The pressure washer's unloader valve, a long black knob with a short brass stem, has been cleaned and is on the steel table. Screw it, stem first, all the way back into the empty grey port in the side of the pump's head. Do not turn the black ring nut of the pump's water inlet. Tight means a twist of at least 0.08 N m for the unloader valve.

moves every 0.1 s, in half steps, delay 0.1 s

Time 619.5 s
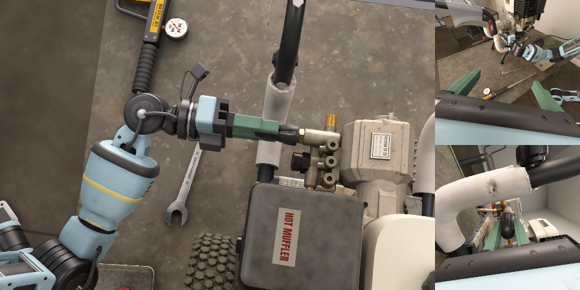C572 R521709324599500484500400502027e429730269 L413663398570550449432524431110e327697432

R500502500
hold
R500502500
R496502501500500500503
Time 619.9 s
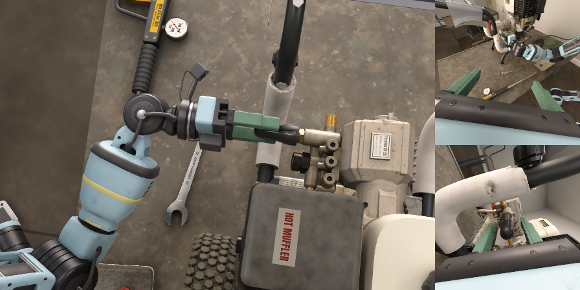C572 R521708324599500484500400500054e429730269 L412663398570550449432524431110e327697432

R487502502
R470500504500500500508
R452500507
R437500511500502500511
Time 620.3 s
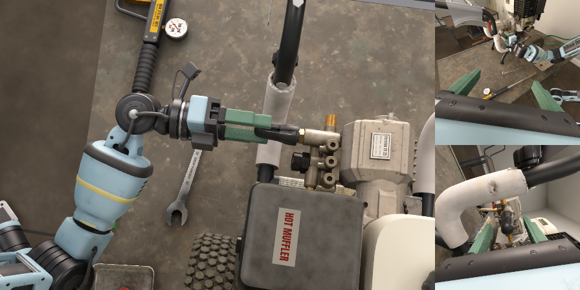C572 R516709325599500485500400500066e427731269 L413663398570550449432524431110e327697432

R428500512
R426500512498500499508e467514499
R433500510e471512498
R448500508500500500503e475510501
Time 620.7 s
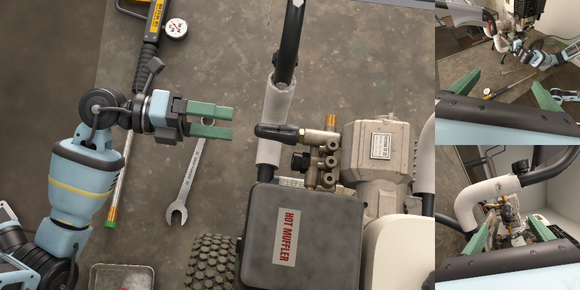C572 R500709327599500484500400501085e419735270 L412663398570550449432524431110e327697432

R465500506e482506503
R480500503
hold
R500500500
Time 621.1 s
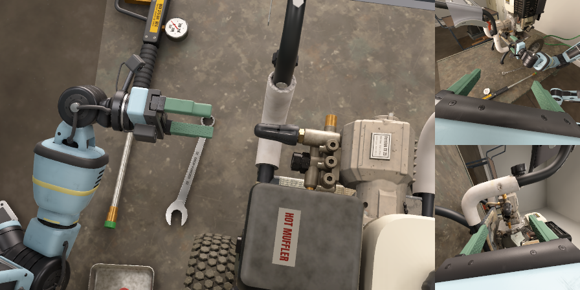C572 R493709328599500484500400501088e415736270 L412663398570550449432524431110e327697432

hold
hold
hold
hold
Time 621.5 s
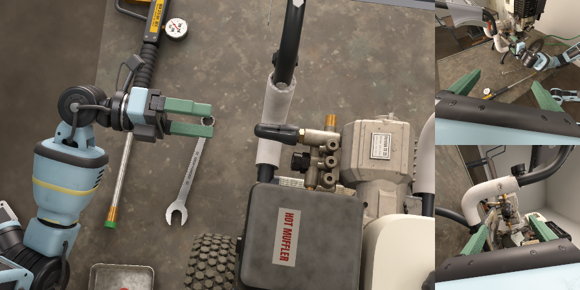C572 R493709328599500484500400501088e415736270 L412663398570550449432524431110e327697432

hold
hold
hold
hold
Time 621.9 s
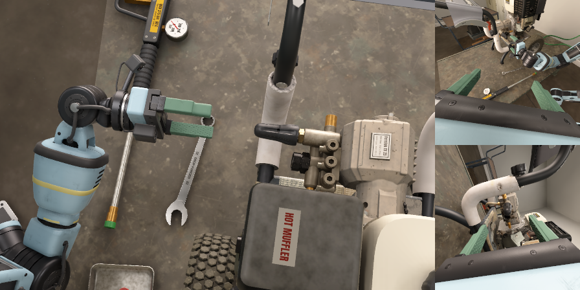C572 R493709328599500484500400501088e415736270 L412663398570550449432524431110e327697432

done
